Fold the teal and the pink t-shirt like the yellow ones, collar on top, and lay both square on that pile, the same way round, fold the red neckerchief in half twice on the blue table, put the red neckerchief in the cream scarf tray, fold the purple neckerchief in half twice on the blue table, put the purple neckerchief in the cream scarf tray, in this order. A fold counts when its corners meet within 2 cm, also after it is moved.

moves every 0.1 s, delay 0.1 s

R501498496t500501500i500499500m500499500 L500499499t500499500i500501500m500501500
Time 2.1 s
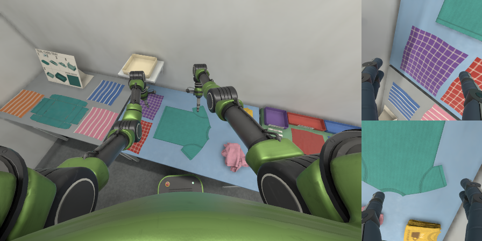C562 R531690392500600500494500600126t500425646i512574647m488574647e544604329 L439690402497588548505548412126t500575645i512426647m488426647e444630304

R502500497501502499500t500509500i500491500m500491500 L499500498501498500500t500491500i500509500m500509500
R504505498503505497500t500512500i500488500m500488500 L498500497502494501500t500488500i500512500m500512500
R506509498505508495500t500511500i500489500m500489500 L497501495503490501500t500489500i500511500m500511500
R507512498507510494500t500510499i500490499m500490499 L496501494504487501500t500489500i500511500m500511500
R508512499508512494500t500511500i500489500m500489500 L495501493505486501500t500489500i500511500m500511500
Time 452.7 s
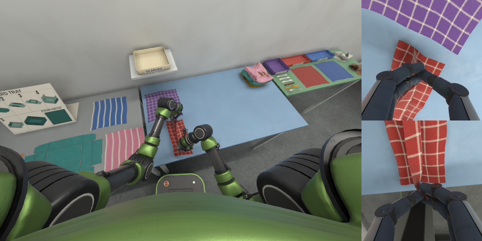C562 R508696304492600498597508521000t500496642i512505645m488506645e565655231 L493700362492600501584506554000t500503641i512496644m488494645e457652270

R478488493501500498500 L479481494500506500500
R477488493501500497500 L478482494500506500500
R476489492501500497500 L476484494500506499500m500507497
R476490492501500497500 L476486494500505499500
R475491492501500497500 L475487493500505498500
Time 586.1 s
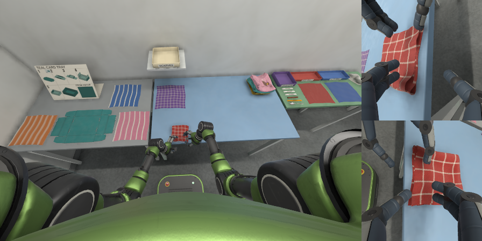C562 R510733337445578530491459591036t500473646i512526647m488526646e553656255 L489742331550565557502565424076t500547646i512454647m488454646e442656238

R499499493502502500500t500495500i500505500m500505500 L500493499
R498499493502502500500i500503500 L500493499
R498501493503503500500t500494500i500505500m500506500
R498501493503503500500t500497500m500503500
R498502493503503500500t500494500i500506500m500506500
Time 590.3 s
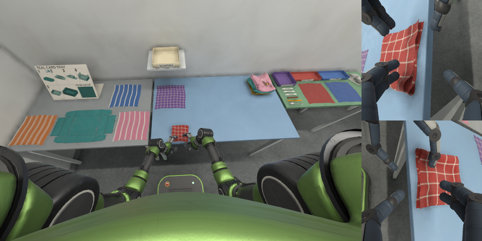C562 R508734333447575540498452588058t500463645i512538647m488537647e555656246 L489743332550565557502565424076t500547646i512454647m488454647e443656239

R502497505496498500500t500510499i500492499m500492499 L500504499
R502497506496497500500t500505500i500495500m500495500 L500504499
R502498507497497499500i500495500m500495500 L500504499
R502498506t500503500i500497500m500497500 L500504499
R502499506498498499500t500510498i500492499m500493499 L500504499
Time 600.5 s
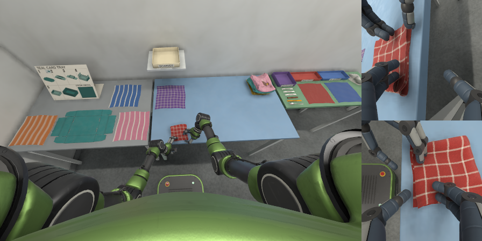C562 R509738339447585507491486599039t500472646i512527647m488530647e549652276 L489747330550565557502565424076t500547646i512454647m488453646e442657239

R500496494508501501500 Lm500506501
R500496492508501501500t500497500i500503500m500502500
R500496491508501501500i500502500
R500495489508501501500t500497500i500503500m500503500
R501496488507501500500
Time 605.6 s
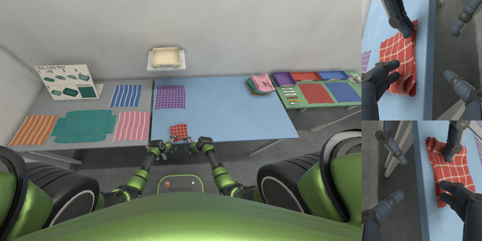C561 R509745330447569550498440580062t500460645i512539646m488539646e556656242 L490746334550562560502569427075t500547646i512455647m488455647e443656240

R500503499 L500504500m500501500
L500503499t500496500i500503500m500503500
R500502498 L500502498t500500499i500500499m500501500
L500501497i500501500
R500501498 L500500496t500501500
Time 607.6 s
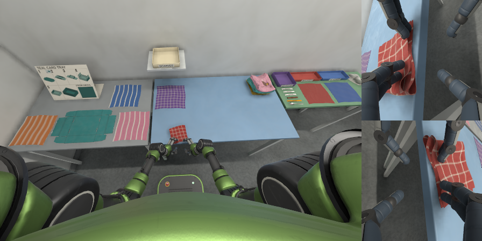C561 R509746328447567551498438579062t500460645i512539646m488540646e556656240 L490747330550561562502571429059t500537646i512463646m488458647e442656237

R501502496500500500500 L499499496504500500500t500498500i500503500m500505500
R500502496m500492500 L499499497504500500500m500505500
R500502496500500500500 L500499497505500500500t500496500i500504500m500505500
R500502495500500500500 L500499498505500500500m500505500
L500499498506500501500t500496500i500505500m500505500
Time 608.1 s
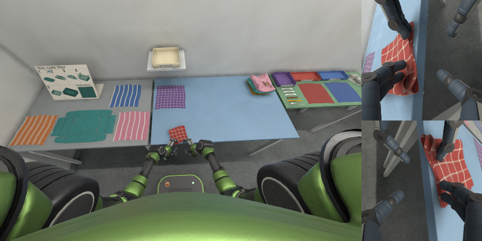C561 R509746327447567552498438578062t500460645i512539646m488540647e557656239 L489747329550557565502574433053t500534646i512466646m488463647e441656235

R501501495500500500500 L500499498507500501500t500497500m500505500
L500499497507500501500t500495500i500505500m500505500
R501501495500500500500m500491499 L500499497508500500500m500506500
L500499497509500500500t500496500i500504500m500506500
R500502496 L499499498509500500500t500497500i500503500m500506499
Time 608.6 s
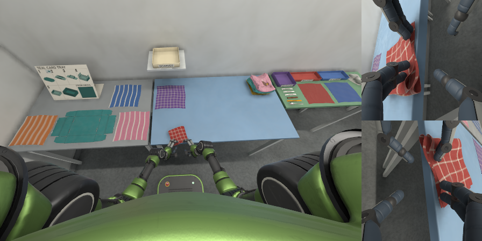C561 R510746326447566553498437577062t500460645i512539646m488539647e557656237 L489746329549552570501580440041t500529646i512472647m488468647e440656232

R500502496500500500500 L499500498510500500500t500496500i500504500m500506499
R500502496 L500500498510500500500m500506499
L500500498510500500500i500501500m500502500
R500502496m500492500 L500500498510500500500t500492498i500506499m500507499
L500500499511500500500t500497500i500503500m500505500
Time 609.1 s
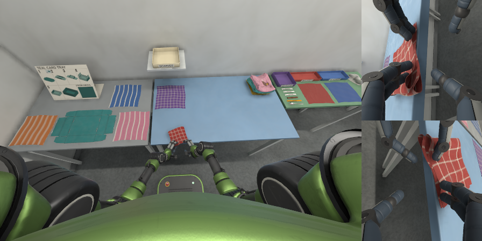C561 R509746326447566553498436577062t500460645i512539646m488539646e557656237 L489746328549542576501587451033t500524646i512476646m488473647e439655230

R501502496 L500500499511500500500m500505500
R501502497500500500500 L500501498510500501500t500499500m500501500
L500500498508500501500t500493498i500505499m500506498
Lt500501500i500501500m500503500
Lt500502501m500503500
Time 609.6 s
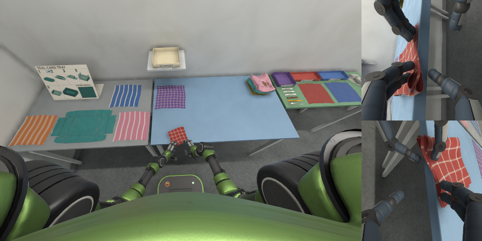C561 R510746325447565554498436576062t500460645i512539646m488539647e558656236 L489746328549532581500593463022t500518644i512481646m488478646e438655229

Lm500503500
Lm500503500
Li500499500m500503500
L500500500t500499500m500502500
L500499500499500500500t500497499i500501500m500503499
Rm500492499 L500498501t500497500i500503500m500505499
L500497501498500500500t500498499i500501500m500503499
L500497501t500499500i500501500m500503499
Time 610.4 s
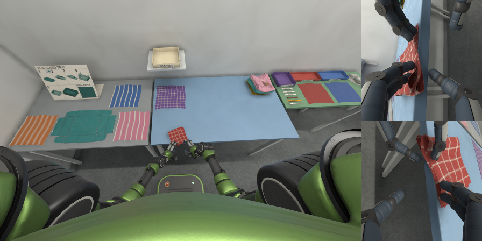C561 R510746325447565554498435576062t500460645i512539646m488539647e558656236 L489746328549532581500593464023t500519645i512481646m488479647e438655229

L500497501m500502500
L500497500498500499500t500498500i500501500m500502500
L500495500i500503500m500503500
Rm500492499 L500494500498500500500t500499500i500501500m500501500
L500494500498500500500t500499500i500501500m500502500
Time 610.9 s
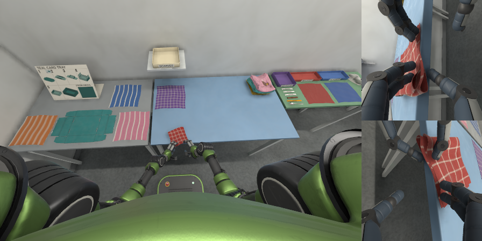C561 R510746325447565554498435576062t500460645i512539646m488539647e558656236 L489745329549533580501592461018t500517645i512482646m488482647e438655229

L501494500498500500500t500501500m500501500
Rm500492499 L501494500498500500500t500499500i500501500
L501494500498500500500t500498500i500503500m500503500
L500494500t500496500i500504500m500505500
L500495500499500500500i500504500
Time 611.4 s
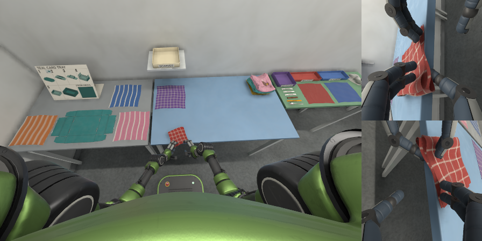C561 R510746325447565554498435576062t500460645i512539646m488539646e558656236 L489743329549536579501591459016t500516645i512484646m488484647e437655227

L500496499t500499500i500501500m500501500
L500496499t500499500i500501500m500501500
Lt500499500i500501500m500501500
hold
Rm500492500 Lt500498500i500502500m500502500
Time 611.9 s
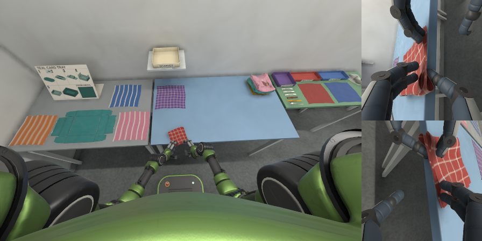C561 R510746325447565554498435576062t500460645i512539646m488539646e558656236 L489741329549536579501591458009t500514645i512487646m488487647e437654226

Li500501500
hold
Rm500492500 Li500501500m500502500
Lt500498500
hold
Li500501500
Lt500498499m500501499
L501500500i500502499
hold
Li500501500
L500500499
hold
Rm500493499
hold
hold
R500501498
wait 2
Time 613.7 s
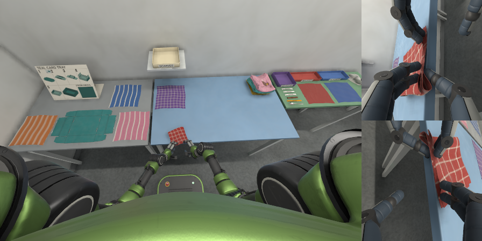C561 R510746325447565554498435576062t500460645i512539646m488539646e558656236 L489741328549536579501591458002t500510645i512490646m488491646e437654226

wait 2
L499500500
hold
L498500499
hold
L498499499
L498499499
L498499499
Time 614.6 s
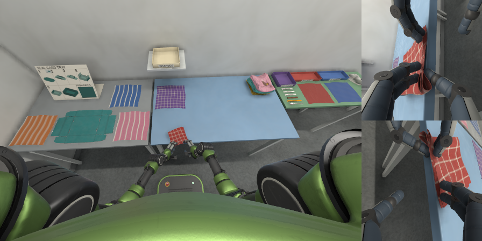C561 R510746325447565554499436576062t500460645i512539646m488539646e558655236 L489741328549536579501591458002t500510645i512490646m488491646e437654226

L498500499
Rm500494500 L498500499
L498500499
L498500498
L498499499
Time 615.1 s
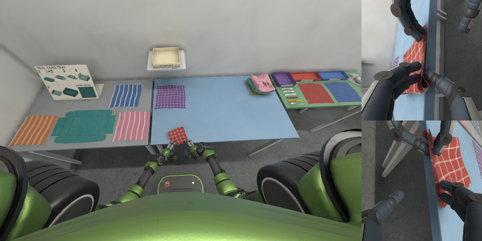C561 R510746325447565554499436576062t500460645i512539646m488539646e558655236 L488741328549536579501591458002t500510645i512490646m488491646e437654225

L498499499m500501500
L498499499
hold
hold
hold
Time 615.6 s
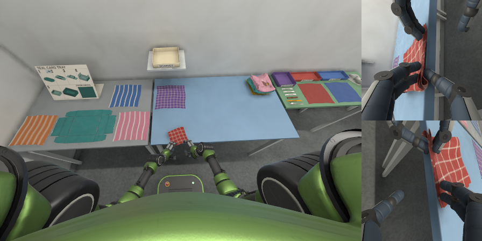C561 R510746325447565554499436576062t500460645i512539646m488539646e558656236 L487741328549536579501591458002t500510645i512490646m488491646e437654225

R500500498
R500498498m500494500
R500496498
R500495499m500495500
R500494499499500500500
R501494500m500499500
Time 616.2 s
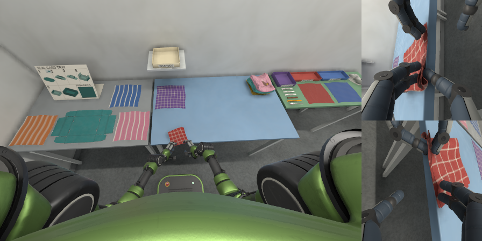C561 R509745325447566554498436577060t500460645i512539646m488535647e558655235 L487741328549536579501591458002t500510645i512490646m488491646e437654225

Rm500503500
R500497501m500504500
R499498502501500500500m500504500
R498499504502500500500
R497499507503500500500
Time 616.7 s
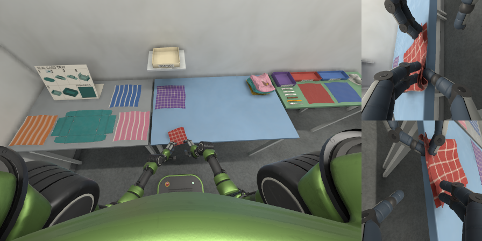C561 R510744325447566553498436577061t500460645i512539646m488537647e558655235 L487741328549536579501591458002t500510645i512490646m488491646e437654225

R497500508504500500500t500501500i500499500
R497500509
R497501507503500500500
R498501505
R499502503502500500500
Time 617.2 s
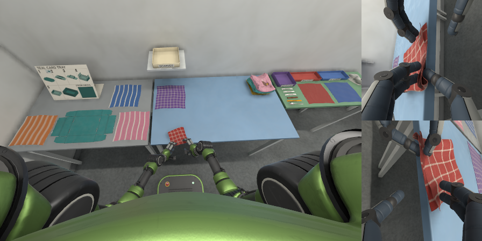C561 R508744328447564556498433574060t500461645i512538646m488538647e558656237 L487741328549536579501591458002t500510645i512490646m488491646e437654225

R500503502
R500504501
R500504501
R500505500
R500505500
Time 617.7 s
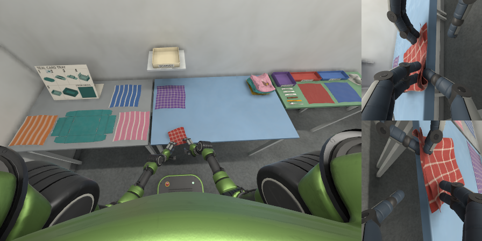C561 R508745329447563557498432573060t500461646i512538646m488538647e557656238 L487741328549536579501591458002t500510645i512490646m488491646e437654225

R500505499t500501500m500499500
R500504499i500499500
R500503499501500500500m500499500
R501502499t500505500i500496500m500495500
R501501499502500500500t500503500i500497500m500497500
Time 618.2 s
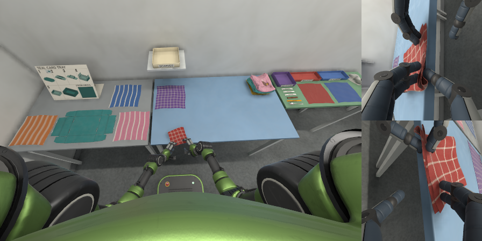C561 R508746329447562557498431573060t500461646i512537647m488539646e557656239 L487741328549536579501591458002t500510645i512490646m488491646e437654225

R501501498502500500500t500504500i500497500m500496500
R501500498503500500500t500510498i500492499m500490499
R501500498503500500500t500501500i500498500m500495500
R501500498503500500500t500501500i500498500m500495500
R501500497504500500500t500497501m500494500
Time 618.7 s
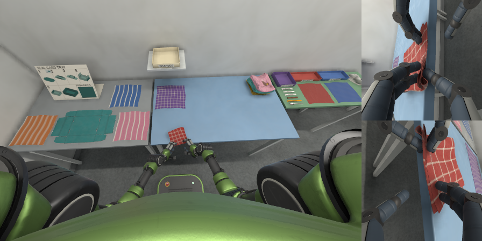C561 R509746329447560560498429570049t500469645i512531646m488537646e558656237 L487741328549536579501591458002t500510645i512490646m488491646e437654225

R501500497504500500500t500501500i500499500m500495500
R501500498505500500500t500501500m500495500
R501500498505500500500t500503500i500497500m500495500
R501500498505500500500m500495500
R501500498505500500500t500503500i500496500m500495500
